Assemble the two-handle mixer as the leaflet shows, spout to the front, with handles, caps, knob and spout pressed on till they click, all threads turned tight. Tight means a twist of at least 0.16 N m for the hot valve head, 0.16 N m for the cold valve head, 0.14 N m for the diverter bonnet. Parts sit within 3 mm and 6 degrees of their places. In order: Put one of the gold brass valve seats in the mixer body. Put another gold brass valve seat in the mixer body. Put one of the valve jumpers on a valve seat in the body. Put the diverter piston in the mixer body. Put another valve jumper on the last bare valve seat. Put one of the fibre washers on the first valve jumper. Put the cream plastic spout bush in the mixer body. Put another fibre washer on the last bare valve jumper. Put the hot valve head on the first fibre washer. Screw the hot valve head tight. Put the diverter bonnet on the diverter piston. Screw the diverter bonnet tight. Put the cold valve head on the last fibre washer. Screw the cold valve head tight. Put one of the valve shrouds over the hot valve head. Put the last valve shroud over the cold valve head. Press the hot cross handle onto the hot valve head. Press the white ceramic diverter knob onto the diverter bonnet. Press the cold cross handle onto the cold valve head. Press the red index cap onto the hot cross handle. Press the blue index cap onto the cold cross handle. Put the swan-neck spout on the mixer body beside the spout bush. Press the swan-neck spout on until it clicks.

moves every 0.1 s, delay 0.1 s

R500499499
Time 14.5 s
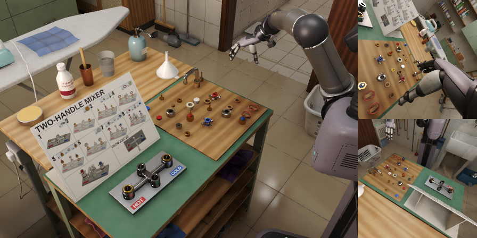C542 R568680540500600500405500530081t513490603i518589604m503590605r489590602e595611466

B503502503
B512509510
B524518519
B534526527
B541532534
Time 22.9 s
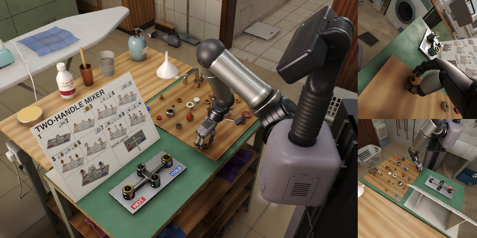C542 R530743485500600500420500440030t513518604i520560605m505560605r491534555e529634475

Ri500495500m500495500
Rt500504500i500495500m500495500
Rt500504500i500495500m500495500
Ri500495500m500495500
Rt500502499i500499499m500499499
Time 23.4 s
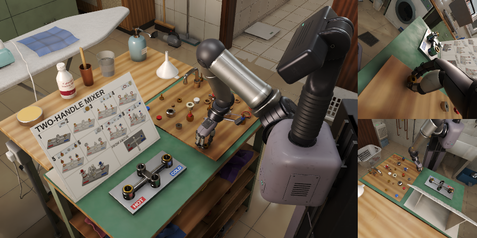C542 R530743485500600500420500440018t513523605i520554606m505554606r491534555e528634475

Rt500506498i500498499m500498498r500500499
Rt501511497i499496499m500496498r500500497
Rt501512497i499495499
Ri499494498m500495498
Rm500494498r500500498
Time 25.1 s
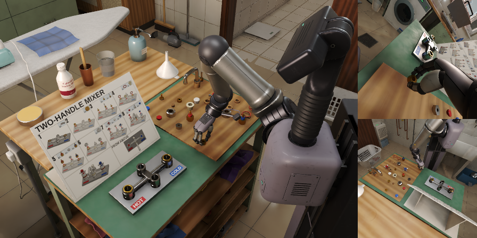C542 R527736483500600500420500440016t513524604i520553605m505553605r491535547e530626466

R451479457
R449484456500499500500
R448487454
R447490453e504496463
R447492453e506495477
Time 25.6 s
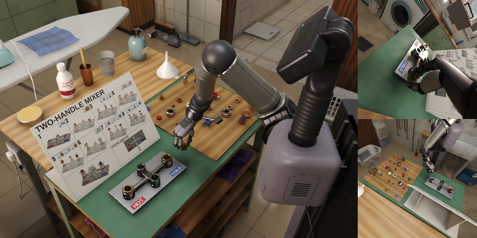C542 R509726468500600501421501439016t513524604i520553605m505553605r491535547e531619445

R447494453500499500500e504497485
R447495453e502498494
R447497453e498503495
R447499453499499501500e494506500
R447501453e489512495
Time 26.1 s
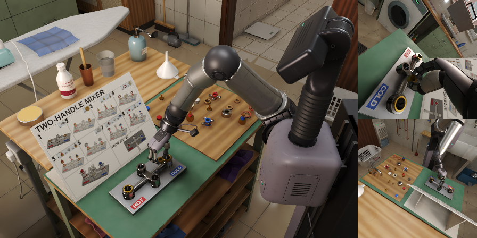C542 R485724448501600501422501438016t513524604i520553605m505553605r491535547e532618438

R448503454e485516496
R450506456500499501500e483520495
R458509463e483521495
R469511472
R481509483
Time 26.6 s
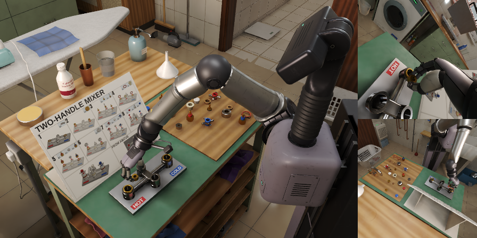C542 R465726431501600500423501437016t513524604i520553605m505553605r491535547e526625436

hold
hold
hold
hold
hold
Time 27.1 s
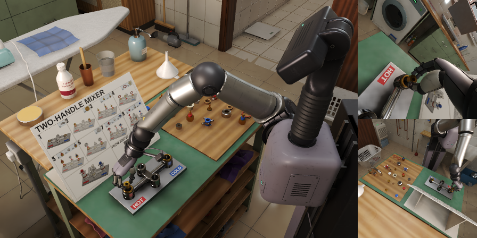C542 R460728427500600500423501437016t513524604i520553605m505553605r491535547e524628435

R501501499
R501504499
R501506499
R501506500
R501506500
R501504499
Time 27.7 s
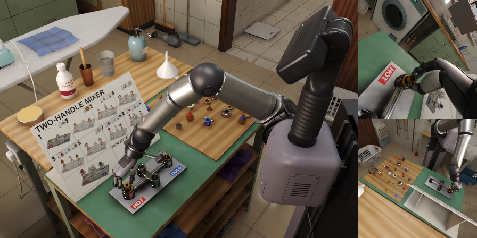C542 R460730427500600500423500437016t513524604i520553605m505553605r491535547e523629435

R501504499
R501503499
R501503499
R501503500
hold
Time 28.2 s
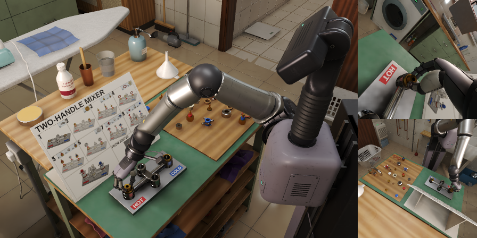C542 R460732427500600500423500437016t513524604i520553605m505553605r491535547e522630436

hold
hold
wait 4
Rt501507498i499497499m500496498r500501500
Rt500502500i500499500m500499500r500501500
Rt500499500i500501500m500501500r500499500
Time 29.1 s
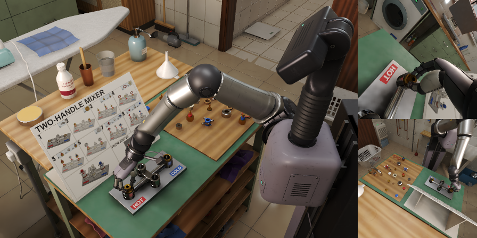C542 R460732427500600500423500437017t513524604i520553605m505553605r491536547e522631436

Rt500498500i500503500m500503500r500499500
R501500499t500497500i500504500m500504500
hold
R501500499t500499500m500503500
hold
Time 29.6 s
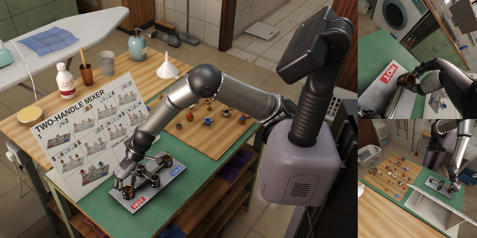C542 R460732427500600500423500437024t513520605i520557605m505557605r491535547e522631436

hold
Rm500502501
Ri500501500m500502501r500500501
Rm500501500r500499504
Rr500499505
Rr500499505
Rr500500504
R501496502500501500500r500500503
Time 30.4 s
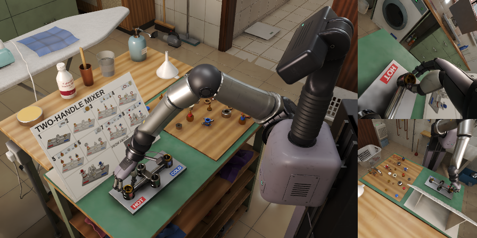C542 R460732427500600500423500437025t513520604i520558605m505559605r491534552e522631436

R504486509500506501500
R508478520500510501500t500498500i500502500m500502500
R513475538500513500500
R519478553500515500500i500502500
R522483564500516500500
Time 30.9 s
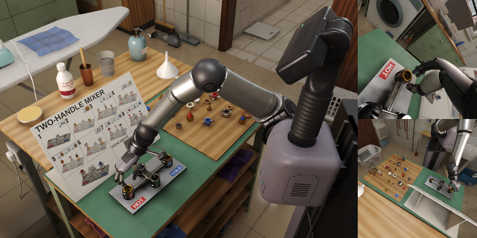C542 R462727432500600500418500443028t513519604i520559605m505560605r491534555e525626437

R523488569500516500500
R524491570500516500500
R524493570500516500500
R525494570500515500500
R525496570500515499500
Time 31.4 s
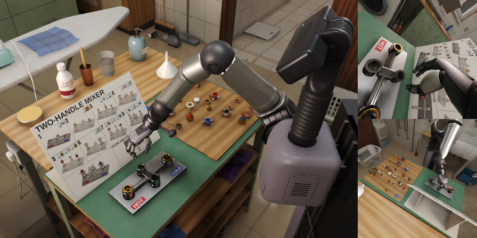C542 R471722459499600500407499463029t513519604i520560605m505561605r491534555e531620449

R525497570500515499500
R524498570500516500500
R524498571501516500500e509502533
R525499571501516500500e509505533
R525500571501516500500e508507532
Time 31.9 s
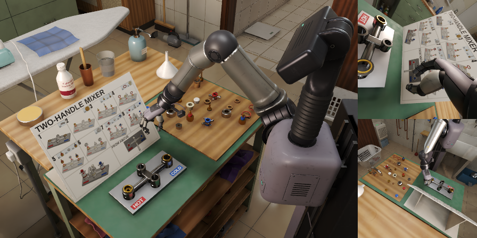C542 R480721487500600499401499483029t513519604i520560605m505561605r491534555e534619461

R525501570501516500500e506510531
R525503570501516499500e504513531
R524503570500516499500
R524505571500516500500
R524505571501516500500
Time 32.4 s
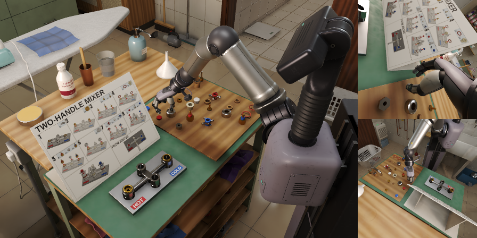C542 R490722515500600500400500505029t513519604i520560605m505561605r491534555e537623474

R525507571501515500500
R525509570501515500500
R524512569501516500500
R522516564501516500500e507535533
R518519551501514500500
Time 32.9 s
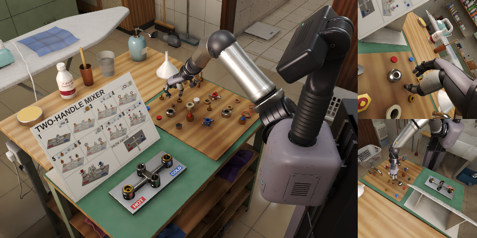C542 R499725544500600500403500525029t513519604i520560605m505561605r491534555e538633486

R513519536501511500500
R508513520
hold
hold
hold
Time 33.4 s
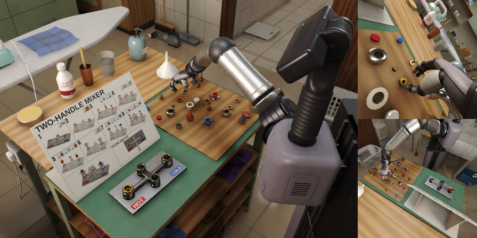C542 R504732558500600500408500539029t513519604i520560605m505561605r491534555e539643494

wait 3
R499499498
hold
R499498498
hold
hold
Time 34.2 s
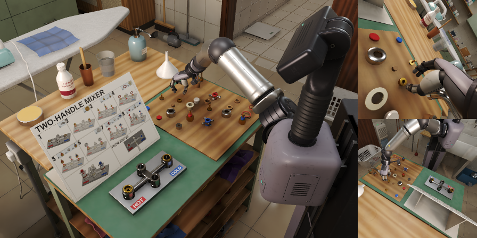C542 R504732558500600500408500539029t513519604i520560605m505561605r491534555e539643494

hold
R500510499
R500520499
R500528499
R500528500
R500522499
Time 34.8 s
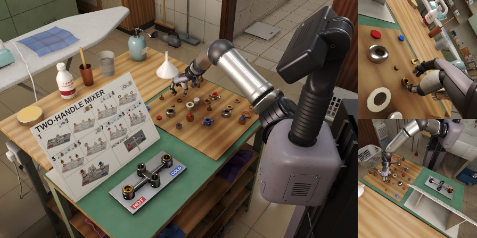C542 R504736558500600500408500539029t513519604i520560605m505561605r491534555e539646495

R500515499
R500508499
hold
R501501499
Rt500505500i500496500m500496500
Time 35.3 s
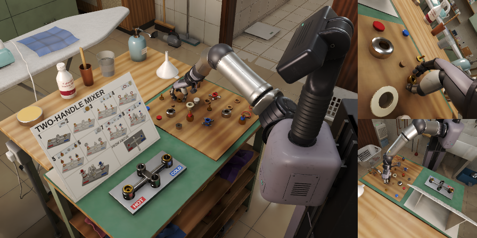C542 R504743558500600500408500539029t513519604i520560605m505561605r491534555e539651497

Ri500495500
Rt500505500m500495500
Rt500504500i500495500m500495500
Rt500504500i500495500m500495500
Rt500499500i500495500m499500500
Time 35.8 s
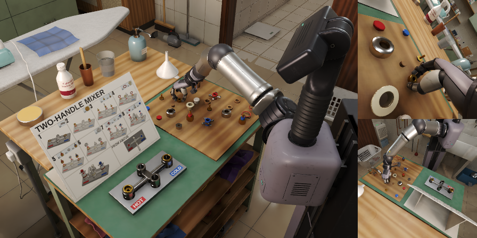C542 R504743558500600500408500539020t513523605i520555605m505556605r491534555e539651497

Rt500503499i500499499m500499499
Rt500508498i499498499m500497499r500500499
Rt501512497i499498499m500496499r500500497
Rt501508498m500497499
Rt501508498i499496499m500496498
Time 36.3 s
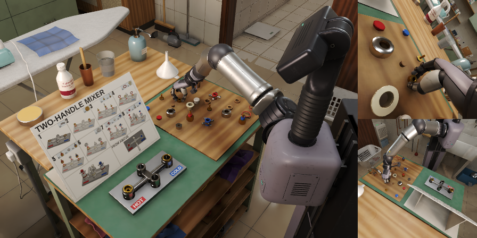C542 R504743558500600500408500539017t513524604i520554605m505555605r491534554e539651497

Rm500495498r500500498
Rr500500498
Rt500508498r500500498
Rr500500498
Rt500509498i500495499r500501498
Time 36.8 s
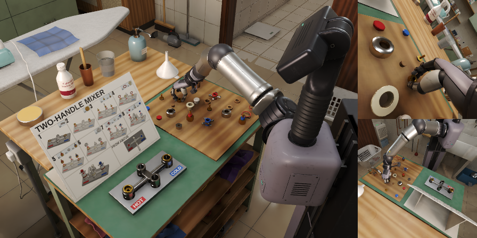C542 R504743558500600500408500539017t513525604i520554605m505555605r491534551e539651497

Rr500501498
R500497499r500501498
R500485497t501510497
R499471491m500495498r500501499
R498462475500496500500e501462483
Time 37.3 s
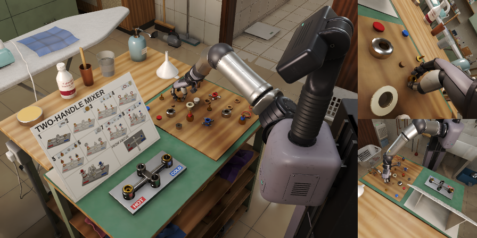C542 R504742558500600500408500539017t513525604i520553605m505555605r491535548e539650497

R496460458500493500500m500494498
R495465443500490500500t502511497i499495498
R494472434499489500500
R493479430499488500500
R493484427499488500500e505464469
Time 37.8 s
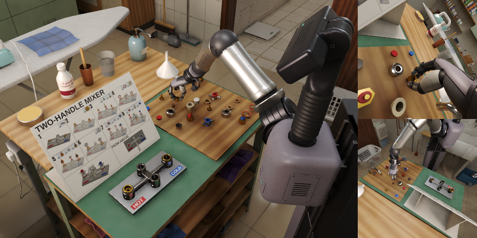C542 R501728540500600500404500529016t513525604i520553605m506554605r491536547e539633488

R493488426500488500500
R493490425500487500500
R493492425500487499500
R492494425500488499500
R492496425499488499500
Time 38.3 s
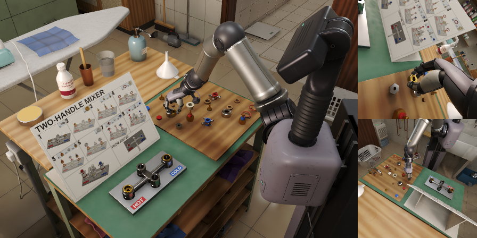C542 R498724511499600500401499513016t513525604i520553605m506554605r491536547e541620475

R493498425499488500500
R493500425499488500500
R493502425500488500500
R493504426500488500500
R494507429500488500500
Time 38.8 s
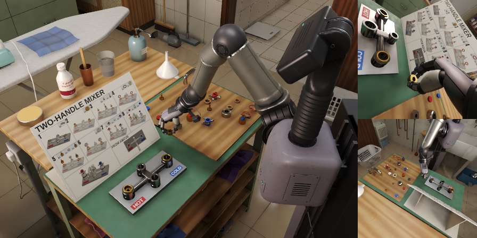C542 R494724482500600500400500497016t513525604i520553605m506554605r491536547e539615460

R495510440500489500500
R497513455500491500500
R498510472499494500500
R499506485
hold
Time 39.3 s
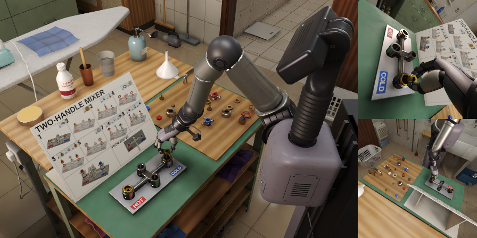C542 R493728463500600500401500484016t513525604i520553605m506554605r491536547e534616447

hold
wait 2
R501501499
R501503500
R501505500
R500506500501500500500
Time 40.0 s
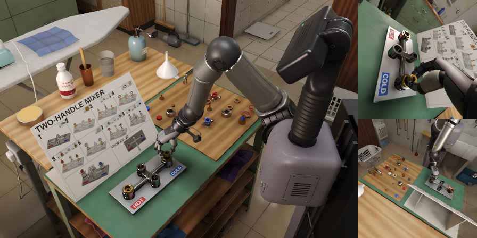C542 R493729462500600499401500484016t513525604i520553605m506554605r491536547e533617446

R500506499
R500505499
R500504499
R500503499
R501503499
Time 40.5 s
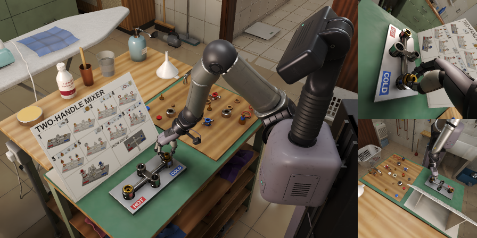C542 R493731462500600500401500484016t513525604i520553605m506554605r491536547e531619446

R501503499
R501503499
hold
hold
hold
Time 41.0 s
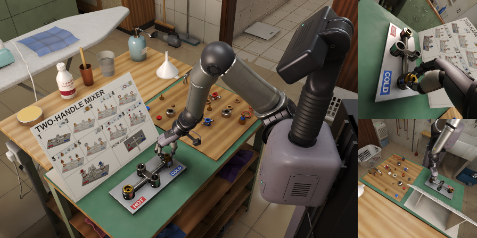C542 R493732462500600500401500484016t513525604i520553605m506554605r491536547e530620446

Rt501508498i499497499m499496499
Rt500502500i500499500m500499500
Rt500499500i500501500m500501500
Rt500498500i500502500m501502500
Rt500497500i500504500m500504500
Rm500503500
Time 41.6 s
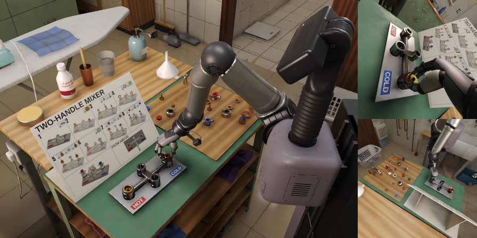C542 R493732462500600500401500484019t513523605i520554605m505555605r491536547e530620446

Rm500503500
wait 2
R500499499
Rr500499504
Rr500498505
Rr500498506
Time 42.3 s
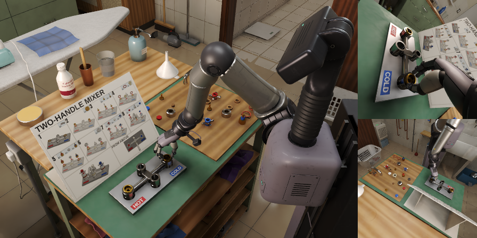C542 R493732462500600500401500484025t513521605i520558605m506559605r491535548e530620446

Ri500501501r500499505
hold
R500498499i500501500
R500491499
R500484499
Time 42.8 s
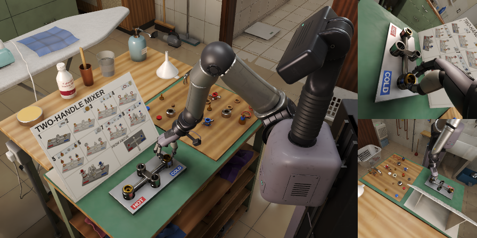C542 R493732462500600500401500484026t513520605i520559606m506559605r491534555e530620446

R501480499
R501480499
R501486499
hold
hold
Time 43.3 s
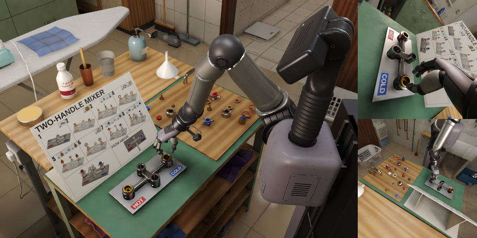C542 R493726462500600500401500484026t513520605i520559605m506559605r491534555e536615446

hold
hold
Rt499498500i499502501m500499500
Rt499491501i498510502m499490494
Rt500481501i497520501m499482481
Rt500474499i495525498m499480466
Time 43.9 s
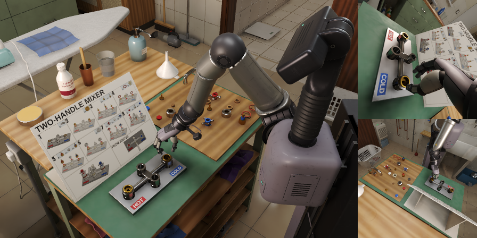C542 R493725462500600500401500484028t513518605i520562606m505556604r491534555e536614447

Rt500477498i494521497m499488468
Rm500496477
hold
Rm501500495
hold
